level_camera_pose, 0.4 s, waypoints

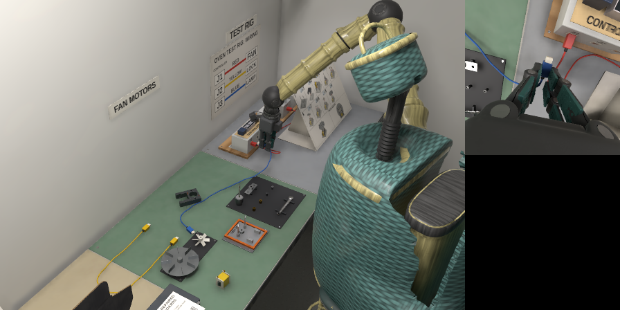R 147 1174 1686, -6 99 9, 53 -4 85, 15. Base. Camera 1276, 0 59 81, 100 -1 0
R537793671494599509553496585015 B500500500

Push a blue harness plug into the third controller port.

R546798696504600499552499585000
